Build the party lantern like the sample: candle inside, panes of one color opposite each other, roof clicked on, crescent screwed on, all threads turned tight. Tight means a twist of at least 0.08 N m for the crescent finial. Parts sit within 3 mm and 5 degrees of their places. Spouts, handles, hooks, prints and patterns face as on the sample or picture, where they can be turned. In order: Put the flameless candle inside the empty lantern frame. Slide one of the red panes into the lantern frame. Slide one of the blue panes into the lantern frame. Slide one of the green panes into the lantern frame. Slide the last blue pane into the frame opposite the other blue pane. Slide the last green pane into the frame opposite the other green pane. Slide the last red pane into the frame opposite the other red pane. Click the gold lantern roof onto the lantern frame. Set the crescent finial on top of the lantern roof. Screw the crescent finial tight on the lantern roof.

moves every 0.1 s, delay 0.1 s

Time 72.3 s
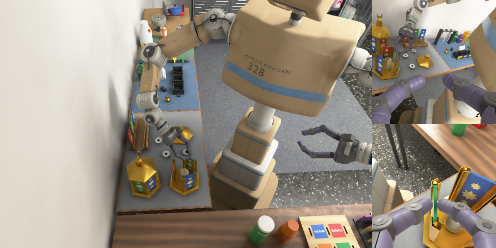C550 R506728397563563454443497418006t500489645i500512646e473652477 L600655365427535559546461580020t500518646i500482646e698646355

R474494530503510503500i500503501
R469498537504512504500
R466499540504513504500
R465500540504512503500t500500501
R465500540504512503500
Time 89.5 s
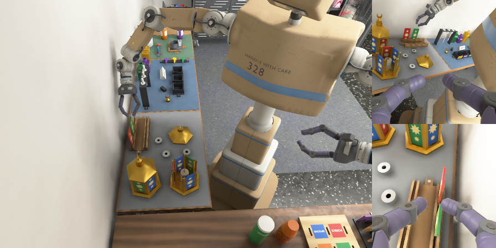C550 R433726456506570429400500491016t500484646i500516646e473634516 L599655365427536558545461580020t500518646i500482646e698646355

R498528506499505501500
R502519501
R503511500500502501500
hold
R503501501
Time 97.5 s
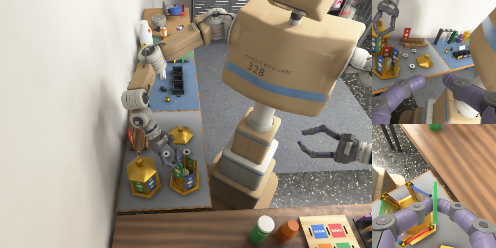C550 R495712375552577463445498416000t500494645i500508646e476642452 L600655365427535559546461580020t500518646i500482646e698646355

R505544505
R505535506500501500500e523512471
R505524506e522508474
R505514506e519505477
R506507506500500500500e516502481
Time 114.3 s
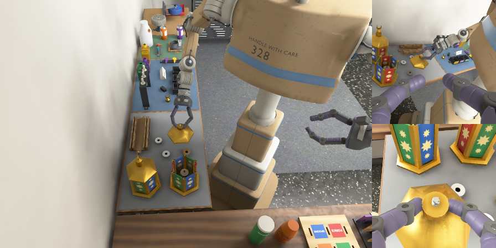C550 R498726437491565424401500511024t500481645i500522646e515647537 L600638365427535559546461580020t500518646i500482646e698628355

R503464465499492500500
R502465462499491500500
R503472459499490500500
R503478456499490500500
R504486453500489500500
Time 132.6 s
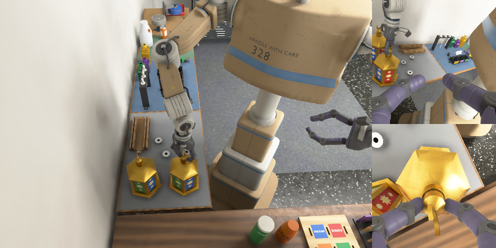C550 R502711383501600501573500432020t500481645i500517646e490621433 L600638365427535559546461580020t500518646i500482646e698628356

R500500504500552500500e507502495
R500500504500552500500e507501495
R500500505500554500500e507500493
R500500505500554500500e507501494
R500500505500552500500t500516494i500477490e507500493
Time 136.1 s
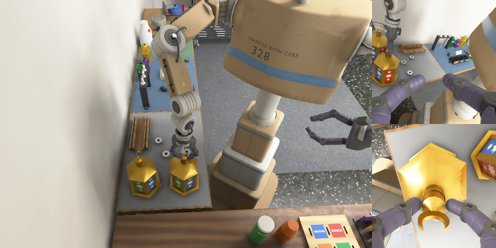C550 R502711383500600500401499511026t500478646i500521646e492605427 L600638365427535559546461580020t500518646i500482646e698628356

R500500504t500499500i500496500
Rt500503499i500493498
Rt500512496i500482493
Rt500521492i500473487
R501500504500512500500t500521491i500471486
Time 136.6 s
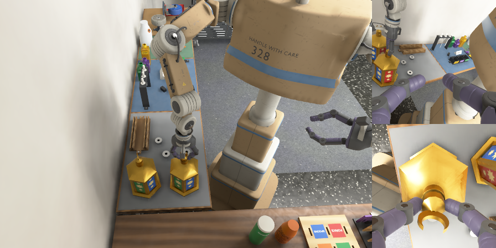C550 R502711383500600500400500509021t500480646i500518646e492605427 L600638365427535559546461580020t500518646i500482646e698628356

R500499504500532500500t500522491i500470486
R500499504500546500500t500521491i500470485 L501499504
R500499504500552500500
R500499505500552500500
R501499505500553500500
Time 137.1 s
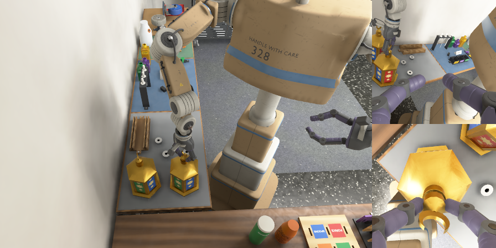C550 R502711383500600500436500577020t500481645i500518646e490610429 L600638365427535559546461580020t500518646i500482646e699628356

R501499505500553500500
R501499505500553500500
R501499504500553500500
R501499504501551500500
R501499504501552500500
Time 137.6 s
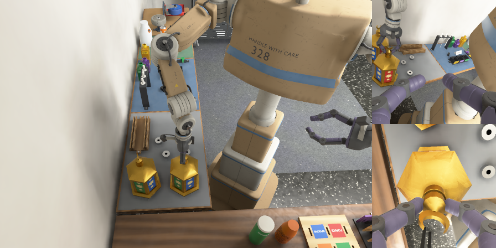C550 R502711384500600500529500596020t500481645i500518646e489616431 L600638365427535559546461580020t500518646i500482646e699628356

R502499504500552500500
R502499505500553500500
R502499504500553500500
R502499504500553500500e509502492
R502499504500553500500e509500491
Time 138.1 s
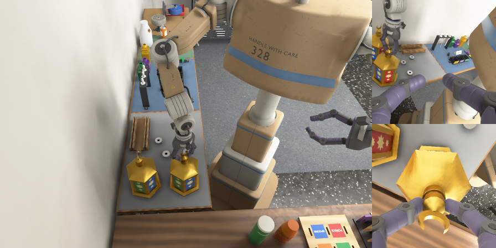C550 R502711384500600500595500530020t500481645i500518646e489621433 L600638365427535559546461580020t500518646i500482646e699628356

R501499504500553500500e509500491
R501499504500552500500e509502492
R501499504500551500500e509501491
R501499504500552500500e509499491
R501499503500553500500e509499492
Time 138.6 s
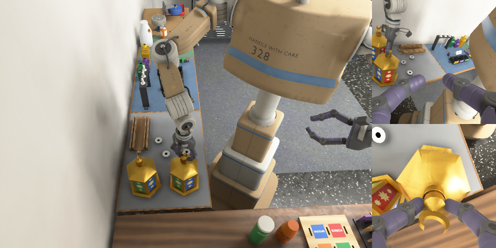C550 R502711384500600500579500439020t500481645i500518646e489621433 L600638365427535559546461580020t500518646i500482646e699628356

R501499503500553500500
R501499504500552500500e509502492
R501499504500554500500e509498491
R500499504500553500500e508498492
R500499504500552500500e508501493
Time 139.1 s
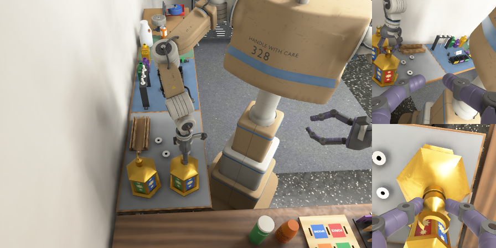C550 R502711383500600500503500400020t500481645i500518646e489621433 L600638365427535559546461580020t500518646i500482646e699628356

R500499504500546500500t500511496i500484494e509503493
R500499504500534500500t500501500i500499500
R501499504500509500500t500498500i500502500
R501499504500477500500t500496500i500504500
R501499504500455500500i500504500
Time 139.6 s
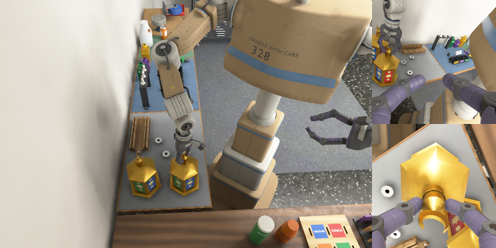C550 R502711383500600500462500408026t500478646i500520646e490622433 L600638365427535559546461580020t500518646i500482646e698628356

R501500505500448500500t500497500
R501499504500448500500i500503500
R501499504500448500500t500498500e508489489
R501499504500447500500i500502500e509488488
R500500504501447500500e511490489
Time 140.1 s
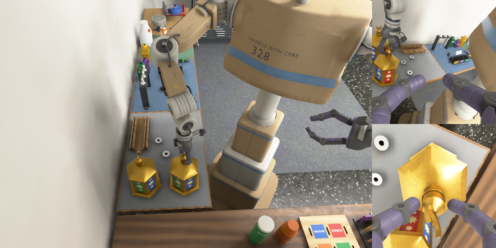C550 R502711383499600500554500416033t500475646i500524646e489616431 L600638365427535559546461580020t500518646i500482646e699628356

R500500504501447500500e511491490
R500499504500448500500
R500499504500448500500
R501500504500448500500
R501500503500447500500
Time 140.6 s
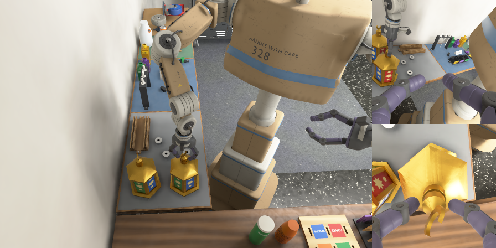C550 R502711383499600500600501500034t500474646i500525646e490610429 L600638365427535559546461580020t500518646i500482646e699628356

R500499503500448500500
R500499504501447500500
R500499504500447500500
R500500504500447500500e509502493
R500500504500448500500e507507495
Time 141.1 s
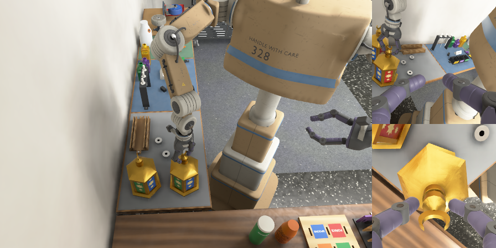C550 R502711383500600500564500577034t500474646i500525646e492606427 L600638365427535559546461580020t500518646i500482646e699628356

R500500504500448500500e507507494
R500500504500447500500e508505493
R501499504500448500500e507506494
R501499504500448500500e507506495
R500500504500447500500t500505500i500496500e507507494
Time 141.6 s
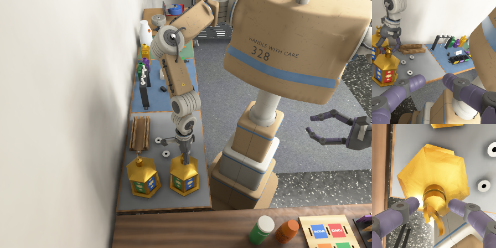C550 R502711383500600500463500593034t500474646i500525646e492606427 L600638365427535559546461580020t500518646i500482646e699628356

R500500503500446500500e508506495
R500500504500459500500t500505500i500496500
R500500504500479500500t500505500i500496500
Rt500500501i500495500
Rt500501500i500499500
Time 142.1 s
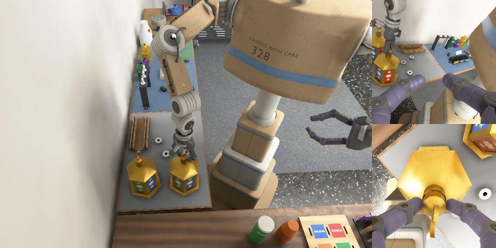C550 R502711383500600500418500557025t500479647i500521647e492605427 L600638365427535559546461580020t500518646i500482646e699628356

Rt500509497i500488496
Rt500517493i500478491
R500499503500504500500t500519491i500474488
R500499503500523500500t500520492i500473488
R500499504500544500500
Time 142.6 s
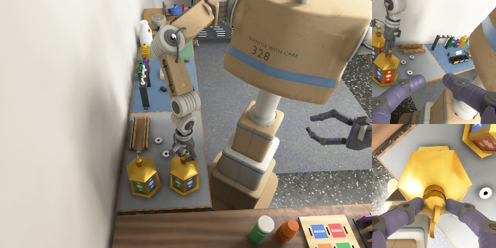C550 R502712383500600500427500568021t500481645i500519646e492606428 L600638365427535559546461580020t500518646i500482646e698628356

R500499504500554500500t500520492i500471487
R500499504500555500500t500521490i500470485
R500499504500555500500
R500499504500556500500
R500499504501555500500
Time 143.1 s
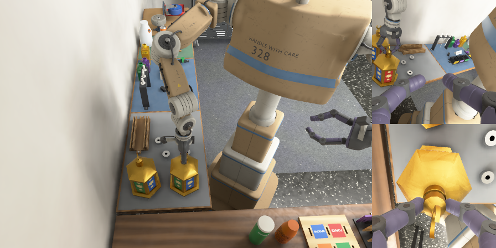C550 R502712383500600500520500598020t500482646i500519646e489613430 L600638365427535559546461580020t500518646i500482646e699628356

R500499504501555500500
R500499505500556500500
R500499505500556500500
R501499505500555500500
R501499505500555501500
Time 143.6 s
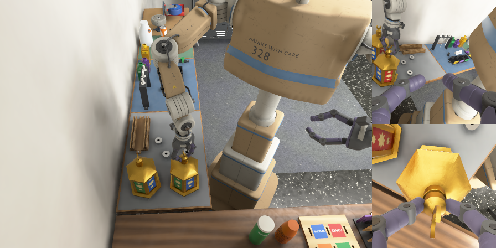C550 R502712383500600500594500533020t500482645i500519646e489620433 L600638365427535559546461580020t500518646i500482646e699628356

R501499504500555500500e509504493
R501498504500556500500e509501492
R500498504500556500500e509500491
R500499505500556500500e508499492
R501499505500556500500e509502491
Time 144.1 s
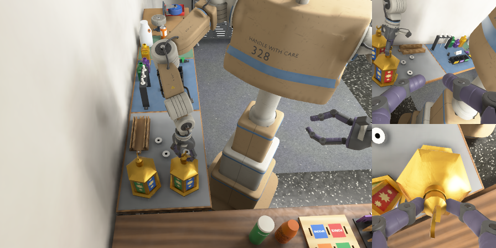C550 R502712384500600500577500436020t500482645i500519646e489621433 L600638365427535559546461580020t500518646i500482646e699628356

R501498504500555500500e509500492
R500499504500555500500e509498491
R500499504500556500500e509499491
R501498504500556500500e508500493
R501499504500554500500t500516494i500476490e509502492
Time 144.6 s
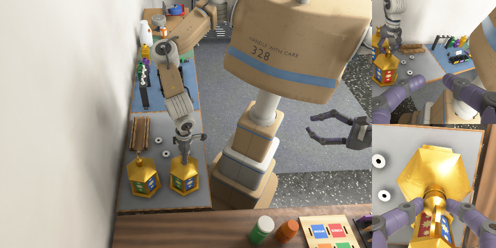C550 R502712384500600500486500401020t500482645i500519646e489622433 L600638365427535559546461580020t500518646i500482646e698628356

R500499504500543500500t500505498i500491497
R500498505500525500500t500499500i500501500
R500499505501494500500t500497500i500503500
R501499505501464500500t500496500i500505500
R501499504500450500500
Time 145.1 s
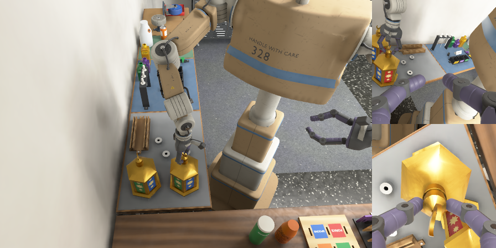C550 R502712384500600501469500405027t500478646i500522646e489622433 L600638365427535559546461580020t500518646i500482646e698628356

R501499504500446499500t500497500
R501499503500447499500t500498500e509489488
R501500503500447500500t500498500i500501500
R500499503500448500500
R500499504500447500500
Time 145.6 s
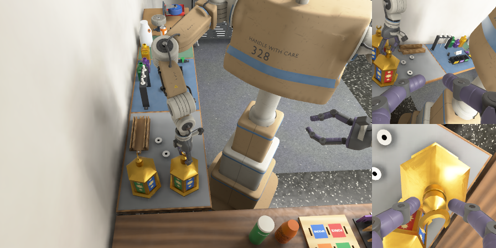C550 R502712383500600500562500422034t500475646i500525646e489616431 L600638365427535559546461580020t500518646i500482646e699628356

R501499504500447500500
R501500504500447500500e511490489
R501500504500447500500e512489487
R500499504500447500500
R500499504500447500500
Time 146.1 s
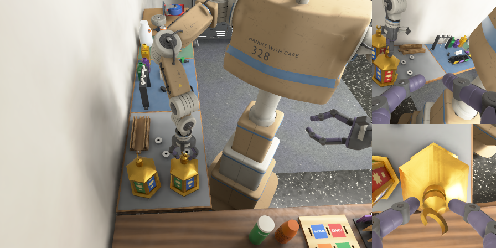C550 R502712383500600500600500508034t500474646i500525646e490609429 L600638365427535559546461580020t500518646i500482646e699628356

R500500504500447500500
R501500503500447500500
R500499503500448500500e509503493
R500499504500448500500
R500500505501447500500e508508494
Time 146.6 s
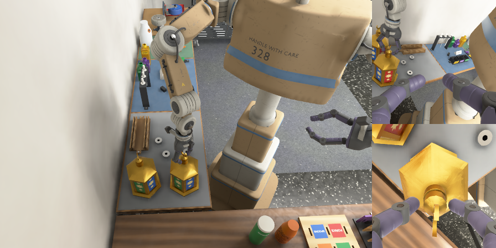C550 R502712383500600500548500587034t500474646i500525646e492606427 L600638365427535559546461580020t500518646i500482646e699628356

R501500504500447500500e507508495
R501500504500447500500e507508495
R500499503500448500500e508506495
R500500504500447500500t500505500i500496500
R500500504500446500500e508505494
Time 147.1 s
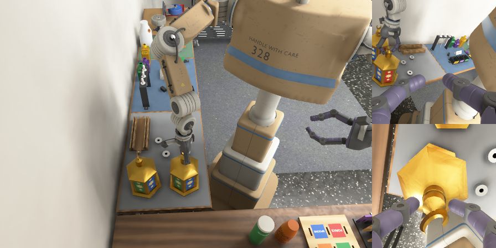C550 R502712383500600500454500589033t500475646i500525646e492606427 L600638365427535559546461580020t500518646i500482646e699628356

R500499503500450500500t500505500i500496500e507507496
R500500504500470500500t500505500i500496500
R500500504500489500500t500499500i500496500
Rt500499500i500495500
Rt500506498i500494498
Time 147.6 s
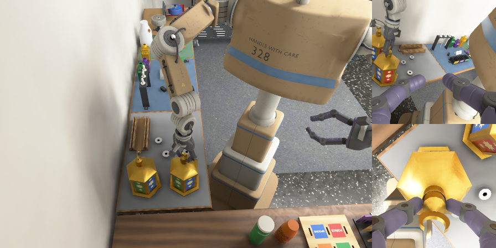C550 R502712383500600500418500558025t500478646i500520647e492606427 L600638365427535559546461580020t500518646i500482646e698629356

Rt500516494i500483493
Rt500519493i500480491
R500499504500512500500t500517494
R500499504500533500500i500479491
R500499505500547500500t500516494i500478491
R500499505500552500500t500518493i500476490
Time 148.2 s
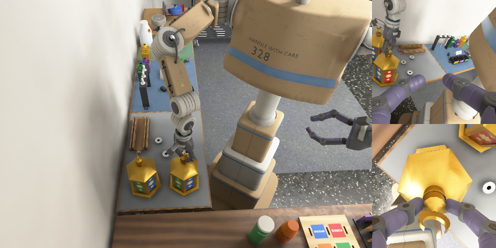C550 R502712383500600500441500581021t500481646i500519646e490609429 L600638365427535559546461580020t500518646i500482646e698629356

R501499505500552500500t500520492i500473488
R501499505501553500500t500522490i500471486
R501499504501553500500
R501499504500554500500
R501499505500552500500
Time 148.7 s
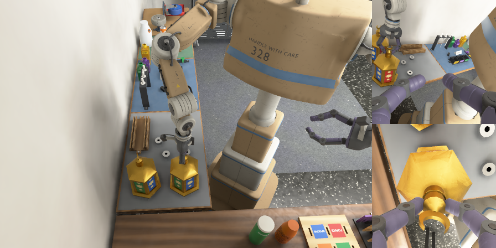C550 R502712383500600500534500594021t500481646i500518646e489616431 L600638365427535559546461580020t500518646i500482646e699629356

R501500505500553500500
R501500504501553500500
R501500504501553500500
R502500504500552500500
R501501504500553500500
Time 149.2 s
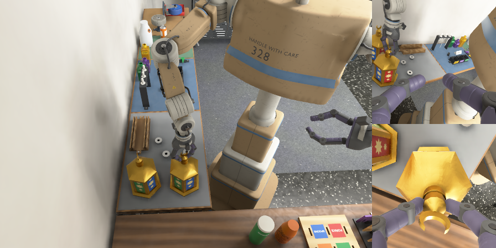C550 R502712384500600500594500534020t500482646i500519646e489620433 L600638365427535559546461580020t500518646i500482646e699629356

R501501504500553500500e510503492
R501501504500552500500e509499491
R501501504500553500500e509500491
R501501504500554500500e509500491
R501501504500546500500e509500491
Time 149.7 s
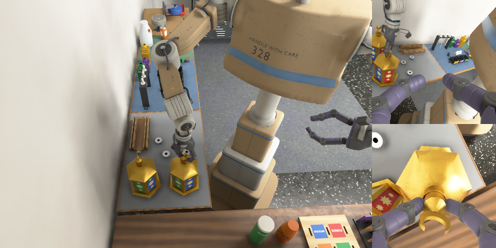C550 R502712384500600500574500432020t500482645i500519646e489622433 L600638365427535559546461580020t500518646i500482646e698628356

R501501504500535500500
R500501504500526500500
R500501504500524500500e509500491
R500501504500523500500e509498490
R500501504500524500500e509500491
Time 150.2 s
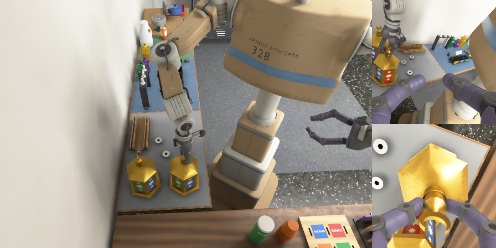C550 R502712384500600500523500403020t500482645i500519646e489623433 L600638365427535559546461580020t500518646i500482646e698628356

R500501504500518500500e509500491
R500501504500509500500
hold
hold
Rt500516494i500477490
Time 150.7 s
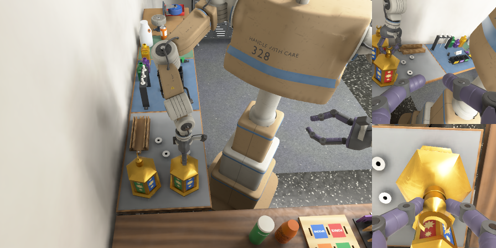C550 R502712384500600500503500400022t500481646i500520646e489623433 L600638365427535559546461580020t500518646i500482646e698629356

R500500504t500505498i500492497
R500499504t500499500i500501500
R500499504t500497500i500503500
R500498504t500495500i500504500
R501497504t500492500i500508500
R501493504t500493500e507491490
R501486504t500496500i500504500e505485489
R501473503e502475490
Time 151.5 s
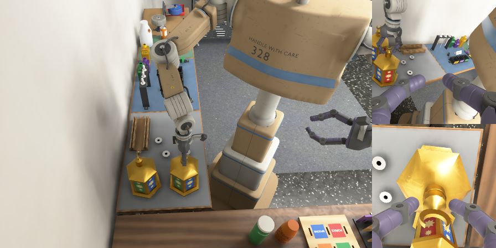C550 R502711384500600500503500400038t500473646i500527646e489621433 L600638365427535559546461580020t500518646i500482646e698628356

R502463503e502468489
R505464498e508466487
R511474492501500500500e520472478
R520486482e534480470
R527494473e546489465
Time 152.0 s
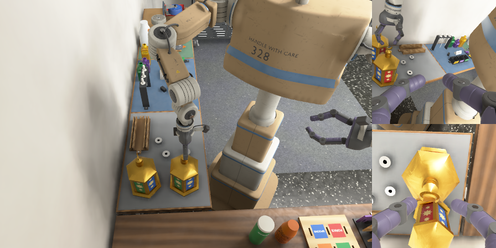C550 R505694380500600500503500400040t500472646i500528646e492603427 L600638365427535559546461580020t500518646i500482646e699628356

R528499473
R526499476500500500500
R518501487
R510500495500500500500
R505500502
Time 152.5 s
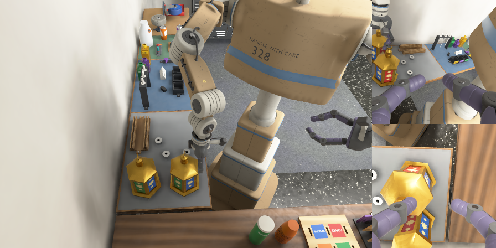C550 R517694365500600501503501400040t500472646i500528646e510603417 L600638365427535559546461580020t500518646i500482646e698628356

hold
hold
hold
hold
hold
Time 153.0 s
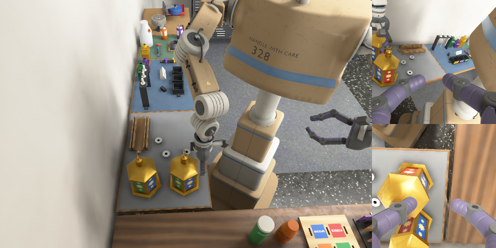C550 R518694364500600500503501400040t500472646i500528646e511603416 L600638365427535559546461580020t500518646i500482646e698628356

hold
hold
hold
hold
hold
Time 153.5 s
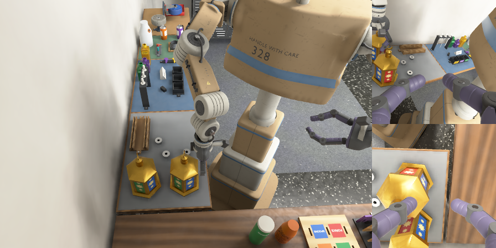C550 R518694364500600500503500400040t500472646i500528646e510603416 L600638365427535559546461580020t500518646i500482646e698628356

done
